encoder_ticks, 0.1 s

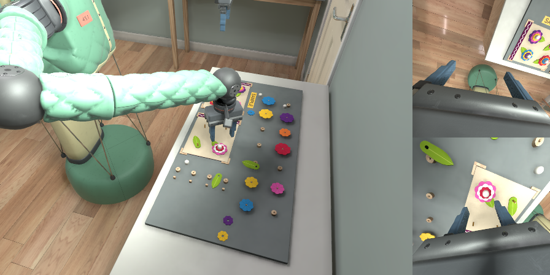R joints 108 56 -119 106 -85 73 107, 754 -346 60, 0 0 -100, -87 -49 0, 58. L joints 94 49 -84 118 -84 97 -111, 669 177 207, 0 0 -100, 0 -100 0, 110. Torso joints 580. Camera 839 -1006 739, -14 68 -72, 98 21 0
3272,2683,694,3256,1085,2882,3271,58,3117,2609,1092,3394,1094,3146,791,110,580

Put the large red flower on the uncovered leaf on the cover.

3253,2635,706,3171,1108,2878,3209,58,3117,2609,1092,3395,1093,3146,791,110,581
